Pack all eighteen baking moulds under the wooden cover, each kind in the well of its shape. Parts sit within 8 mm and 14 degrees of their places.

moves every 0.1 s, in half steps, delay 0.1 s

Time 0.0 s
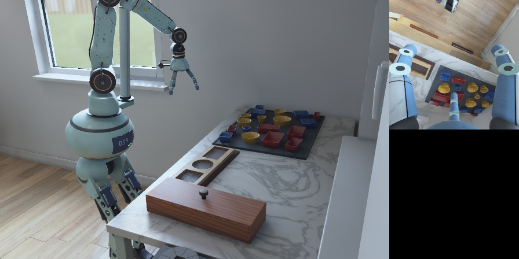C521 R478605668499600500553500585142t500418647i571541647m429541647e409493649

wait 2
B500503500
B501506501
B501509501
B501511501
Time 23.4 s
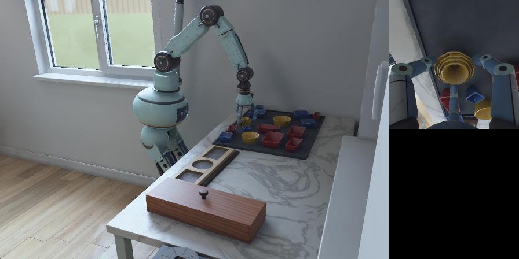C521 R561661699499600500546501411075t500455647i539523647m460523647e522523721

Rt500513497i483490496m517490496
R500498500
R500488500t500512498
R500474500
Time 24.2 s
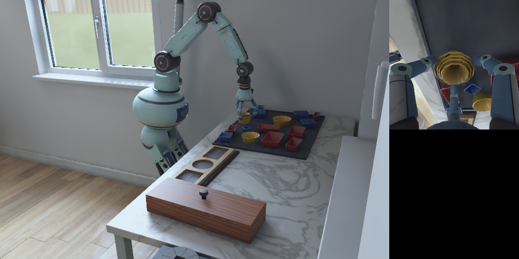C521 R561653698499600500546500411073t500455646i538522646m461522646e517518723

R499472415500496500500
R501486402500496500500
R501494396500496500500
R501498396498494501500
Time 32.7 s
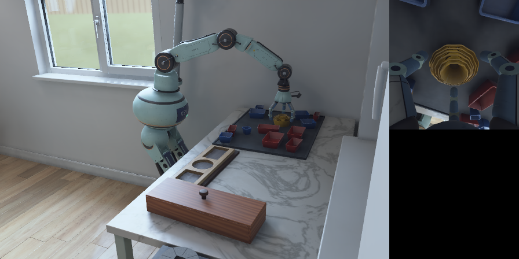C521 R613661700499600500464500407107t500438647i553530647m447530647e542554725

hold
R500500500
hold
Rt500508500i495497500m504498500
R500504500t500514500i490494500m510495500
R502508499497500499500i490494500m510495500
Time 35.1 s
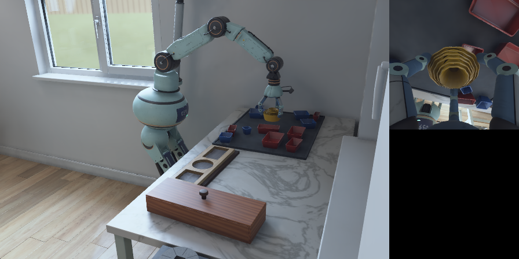C521 R594647679499600500441499419092t500445647i546526647m453527647e530536715

R425502416500528500500
R426500418499528503500i486490498
R424502419498530501500
R424502419500528500500
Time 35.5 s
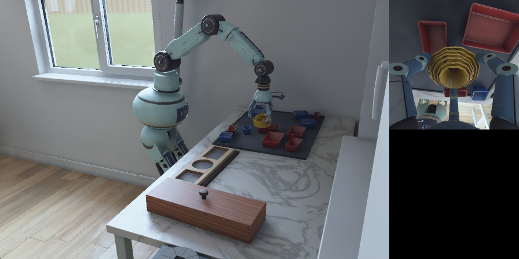C521 R577648661499600500425499434092t500445647i546526647m453526647e522534707

R425500416500528500500
R425500416498528501500
R426502418498528501500
R427502420500528500500
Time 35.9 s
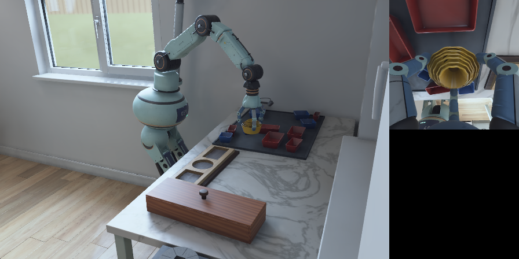C521 R560648643500600500412500452092t500445647i546526647m453526647e514534698

R423502417500530500500
R423502415498530501500i486491498m514489498
R423502417499528503500
R425500416498528501500
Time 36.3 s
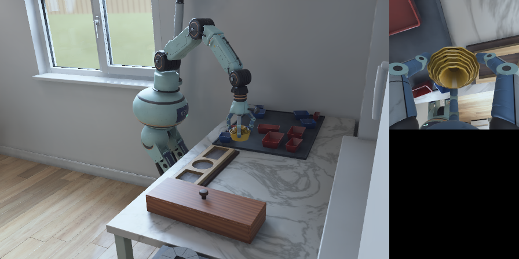C521 R543650626500600500404500472092t500445647i546526647m453526647e506537688

R426500418498528501500
R427500420500528500500
R423502417498530501500
R423502417498530501500
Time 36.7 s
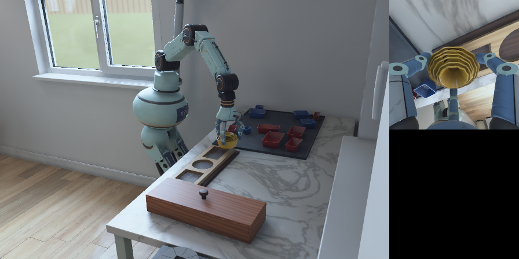C521 R527650608499600500400499493092t500445647i545526647m453526647e498544679

R425502416498528501500
R426502418498528501500i487490499m514489499
R433506426498526501500
R441510436500522500500
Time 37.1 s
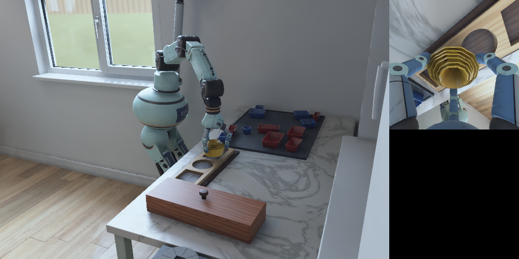C521 R510651591499600500401499515092t500445647i546526647m453526647e489557669

R460514455499516498500
R478514474497508499500
R492506490498502501500
hold
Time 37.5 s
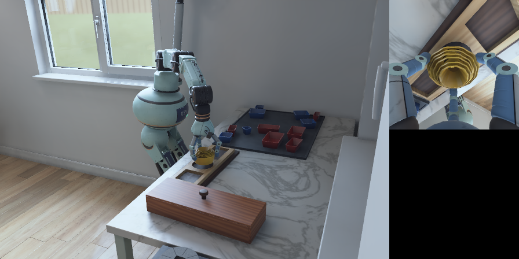C521 R501655581500600500404500527092t500445647i546525647m453526647e483572664

hold
R498508501500504500500
R494518502501506502500
R496524501
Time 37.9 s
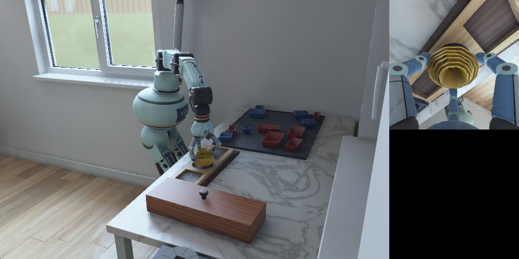C521 R500656580499600500404499528092t500445647i546525647m453526647e482573664

R500524500
R500516500
hold
hold
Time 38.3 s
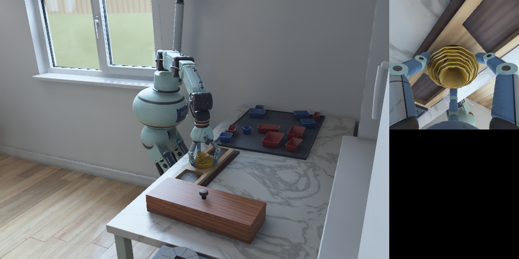C521 R500661581498600500404498530092t500445647i546525647m453526647e482577663

hold
Rt500510500i491492499m510491499
R500496500t500503500i497497500m503497500
R500494500t500499500i501501500m499501500
Rt500497500i503502500m497502500
R500488500t500496500i504503500m496503500
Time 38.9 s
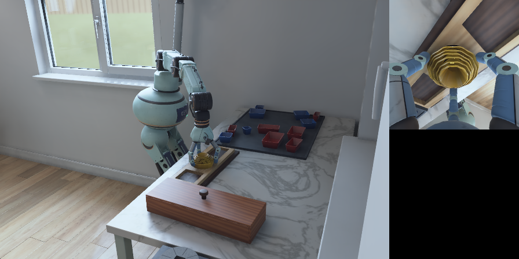C521 R500661581498600500404498530096t500442647i547526647m451527647e482577663

R501480502t500494500i507505500m495504500
R499470503t500497500i505504500m497503500
R498460501
R500464500t500501500
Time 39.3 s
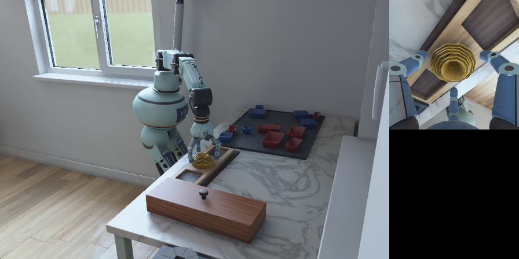C521 R499655581498600500404498530108t500438647i553530647m446530647e482573664

R500476500
R500490500
hold
hold
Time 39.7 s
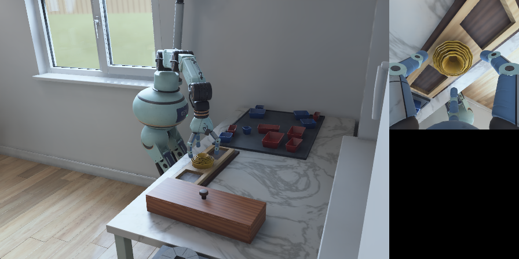C521 R499651581498600500404498530107t500438647i554531647m446531647e482570664

hold
R512500504500494500500t500490500i509505500m491505500
R527500509499488498500
R548498517496478495500
R570498524495468491500i502501499
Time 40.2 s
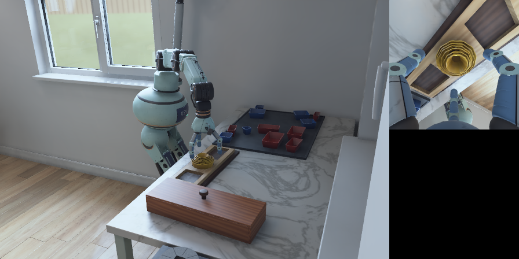C521 R502651582499600500403499525123t500431647i560535647m440534647e484569664

R588498532492460490500
R598498535490454491500
R602498536490454491500
R604498535490452491500
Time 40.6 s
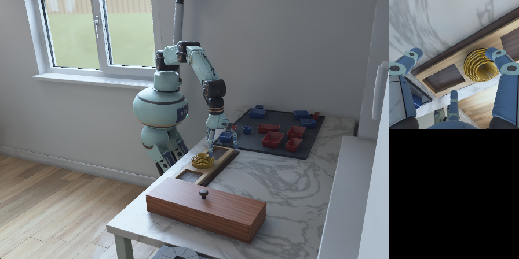C521 R520650587506600495400506497127t500428647i562535647m438536647e492560669

R604498535488452491500
R602498536487454492500
R603498537486454490500
R602498536485454493500
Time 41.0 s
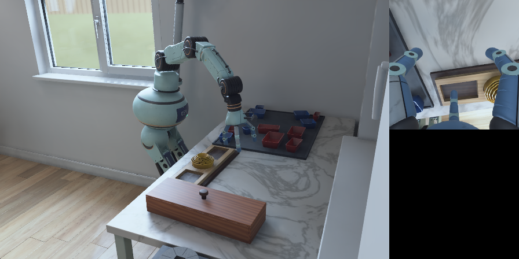C521 R543650594514598490408509461127t500428647i562536647m438536647e501556675

R601498534483454493500
R601498534483454493500
R602498536481454494500
R602498536479456495500
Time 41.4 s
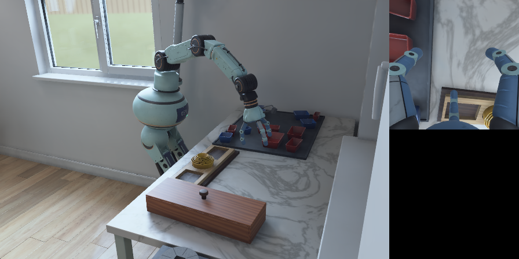C521 R566650601523596484428506431127t500428647i562536647m438536647e509556680

R602498536480456497500
R604500535480456497500
R604500535478456497500
R599500534476458498500
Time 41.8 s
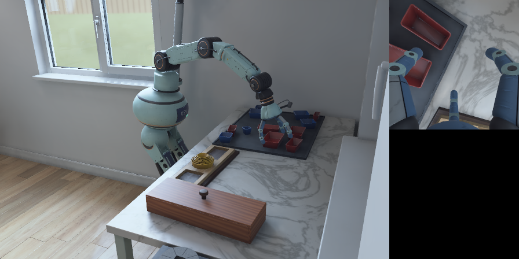C521 R589649608531593479455495411127t500428647i562536647m438536647e518560685

R590504531478462497500
R578508527480468499500
R555512518487478498500
R531514510493488498500
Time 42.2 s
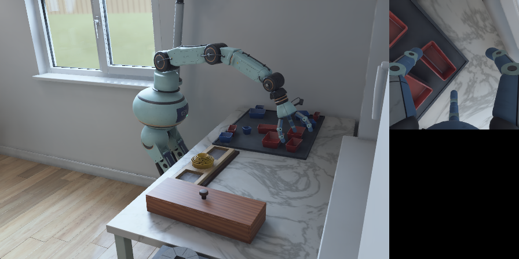C521 R609650615538589474482480404127t500428647i562536647m438535647e526568690

R511510502
hold
hold
hold
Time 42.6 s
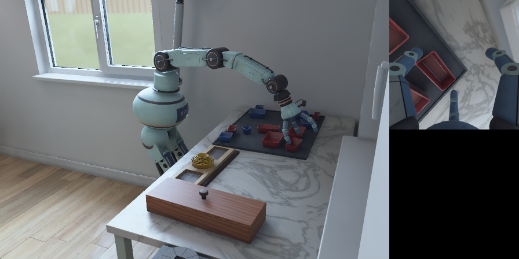C521 R613652616540588474487477404127t500428647i562536647m438535647e527573691

R497512499
R496524499498500501500
R497530499
R500526500
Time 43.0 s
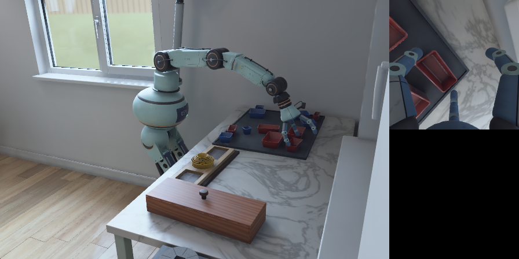C521 R612655616540588473487476404127t500428647i562536647m438536647e527574691

R500516500
hold
hold
R500504500t500508500i495497500m504498500
R500506500500502500500t500514500i489494500m509495500
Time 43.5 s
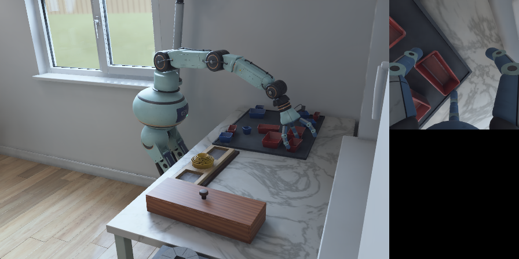C521 R612658616540588473487476404127t500428647i562536647m438535647e527576690

Ri489494500m509495500
R501502502t500496500i495498500m504498500
Ri499500500m501499500
Rt500500501i495497501m506495501
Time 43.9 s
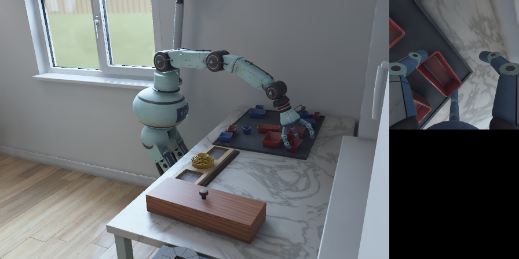C521 R612659616540588473486476404110t500437647i552530647m444534647e528576691

Rt500508501i488493500m512492501
R500498500t500514500i484490499m517490500
R500486500t500513500
R500472500t500516500i490494499m515486499
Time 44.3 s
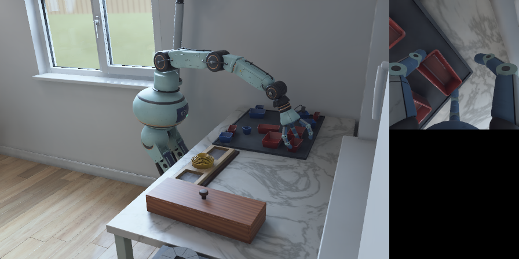C521 R612659616540588473486476404099t500436647i541524647m449533647e528576691

R499456503500498500500t500514500i495497499m512484499
R496444506500494500500t500510500i501501500m507485500
R490446520500482500500t500507500i506504501m505487500
R486462537500468500500t500506500i508505501m503488500
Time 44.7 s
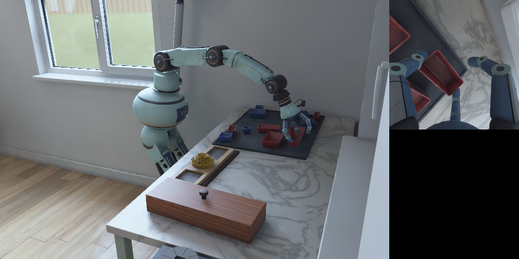C521 R612650617540587473488476404092t500438647i533519645m450535647e527569691

R478474552500454500500t500505500i507504500m503491500
R476486562501444502500t500505500i506503500m503492500
R474494569501440502500t500504500m504494500
R473500573502436499500t500504501i503502501
